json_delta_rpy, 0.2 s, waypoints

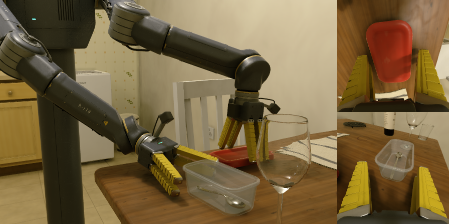R 740 226 29, 88 41 -25, 42 -91 0, 110. L 626 417 20, 0 -8 -100, -100 -3 1, 110. Camera 1333 -106 308, -90 39 -19, 40 92 -1

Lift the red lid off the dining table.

{"right": {"position": {"x": 3.0, "y": 2.0, "z": -1.0}}, "left": {"position": {"x": 0.2, "y": 0.0, "z": -0.4}, "rotation": {"roll": 0.0, "pitch": -0.1, "yaw": 0.0}}}
